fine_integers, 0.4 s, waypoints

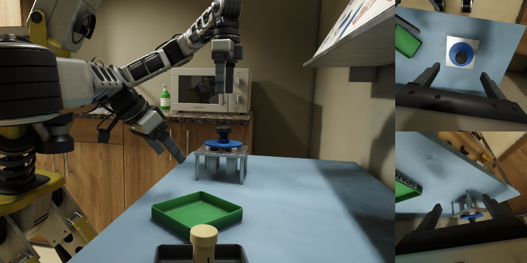R 354 -41 908, 48 43 -77, -67 75 0, 95. L 475 89 1061, 0 0 -100, 18 98 0, 95. Base. Camera 517 -711 1062, -14 98 -15, 99 14 2
35396,-4051,90849,-8801,23065,3166,9517,47477,8946,106123,2814,31253,-45,9508,0,0,0

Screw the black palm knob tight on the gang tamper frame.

done
